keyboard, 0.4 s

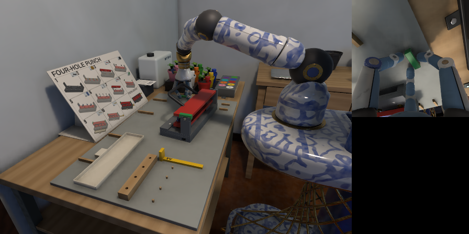R 34 422 1084, 1 100 -1, 99 0 16, 31, tips 0 -23 147, 20 12 147, -20 12 147. Base. Camera 453, -1 45 89, 100 3 0

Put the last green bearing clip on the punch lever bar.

> x14 thumb 0 8 0 index -7 -4 0 middle 8 -3 0
